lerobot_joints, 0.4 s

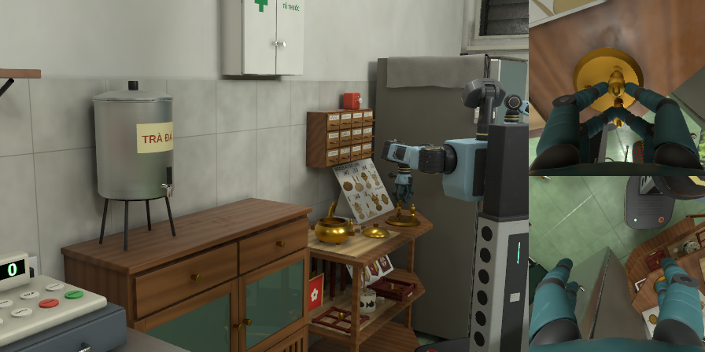R joints 46 103 6 137 139 -115 -36, 218 -301 371, 0 0 -100, 0 100 0, 112, tips 19 -66 131, 19 66 131, -19 66 131, -19 -66 131. L joints 91 4 -104 56 -81 79 -22, 557 9 105, 0 0 -100, 30 -96 0, 18, tips 19 16 130, 19 -18 131, -19 -5 127, -19 5 127. Torso joints 609. Base. Camera -1698 1624 676, 92 -36 -17, -37 -93 0
{"right_j1.pos": 46.1, "right_j2.pos": 103.0, "right_j3.pos": 6.4, "right_j4.pos": 136.9, "right_j5.pos": 139.1, "right_j6.pos": -115.2, "right_j7.pos": -36.4, "right_grip.pos": 100, "right_thumb_x.pos": 18.6, "right_thumb_y.pos": -65.9, "right_thumb_z.pos": 131.1, "right_index_x.pos": 18.6, "right_index_y.pos": 65.8, "right_index_z.pos": 131.2, "right_middle_x.pos": -18.6, "right_middle_y.pos": 65.8, "right_middle_z.pos": 131.2, "right_ring_x.pos": -18.6, "right_ring_y.pos": -65.8, "right_ring_z.pos": 131.2, "left_j1.pos": 91.4, "left_j2.pos": 3.6, "left_j3.pos": -103.9, "left_j4.pos": 55.8, "left_j5.pos": -81.2, "left_j6.pos": 79.3, "left_j7.pos": -21.5, "left_grip.pos": 16, "left_thumb_x.pos": 18.6, "left_thumb_y.pos": 16.5, "left_thumb_z.pos": 130.2, "left_index_x.pos": 18.6, "left_index_y.pos": -17.8, "left_index_z.pos": 130.9, "left_middle_x.pos": -18.6, "left_middle_y.pos": -5.2, "left_middle_z.pos": 126.6, "left_ring_x.pos": -18.6, "left_ring_y.pos": 5.3, "left_ring_z.pos": 126.5, "t1.pos": 609.4, "forward.pos": 0.0, "left.pos": 0.0, "turn_left.pos": 0.0}

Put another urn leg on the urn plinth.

{"right_j1.pos": 46.1, "right_j2.pos": 102.9, "right_j3.pos": 6.3, "right_j4.pos": 136.9, "right_j5.pos": 139.1, "right_j6.pos": -115.3, "right_j7.pos": -36.3, "right_grip.pos": 100, "right_thumb_x.pos": 18.6, "right_thumb_y.pos": -65.8, "right_thumb_z.pos": 131.2, "right_index_x.pos": 18.6, "right_index_y.pos": 65.7, "right_index_z.pos": 131.2, "right_middle_x.pos": -18.6, "right_middle_y.pos": 65.7, "right_middle_z.pos": 131.2, "right_ring_x.pos": -18.6, "right_ring_y.pos": -65.7, "right_ring_z.pos": 131.2, "left_j1.pos": 90.2, "left_j2.pos": 2.8, "left_j3.pos": -104.6, "left_j4.pos": 54.7, "left_j5.pos": -81.9, "left_j6.pos": 78.4, "left_j7.pos": -21.7, "left_grip.pos": 3, "left_thumb_x.pos": 18.7, "left_thumb_y.pos": -3.4, "left_thumb_z.pos": 121.3, "left_index_x.pos": 18.6, "left_index_y.pos": 14.1, "left_index_z.pos": 113.9, "left_middle_x.pos": -18.6, "left_middle_y.pos": 11.7, "left_middle_z.pos": 116.6, "left_ring_x.pos": -18.6, "left_ring_y.pos": -11.5, "left_ring_z.pos": 116.6, "t1.pos": 609.4, "forward.pos": 0.1, "left.pos": 0.0, "turn_left.pos": 0.0}
